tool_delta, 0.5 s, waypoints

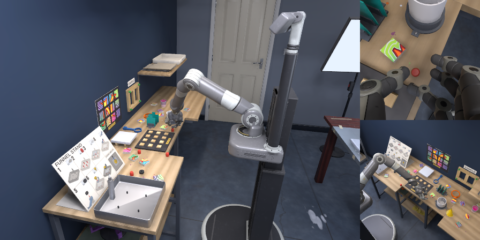R -39 878 1777, -9 84 54, 99 -1 17, 40, tips 0 -33 176, 30 29 179, 0 31 179, -30 -15 166. Base. Camera 951, 0 43 90, 100 -1 0

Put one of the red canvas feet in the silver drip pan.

R501494505502498499501t500500500i500500500m500500500r500494491
